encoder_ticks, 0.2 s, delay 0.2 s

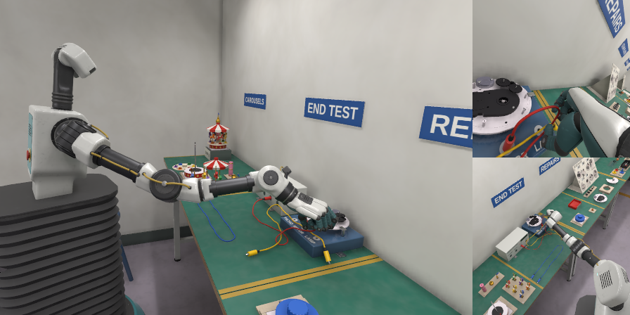R joints 57 47 41 5 -49 45, 558 -774 873, 30 -17 -94, 35 -90 27, 13, tips 17 27 107, 17 67 108, 6 43 74, -10 40 66, -22 39 60. Torso joints 225. Base. Camera -118 -1174 1281, 63 74 -25, 77 -64 3
2701,2581,2516,2101,1485,2560,13,17,27,107,17,67,108,6,43,74,-10,40,66,-22,39,60,225,0,0,2048

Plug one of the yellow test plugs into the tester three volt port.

2714,2593,2497,2172,1518,2358,14,17,26,107,17,67,108,6,43,75,-10,40,66,-22,39,60,225,0,0,2048
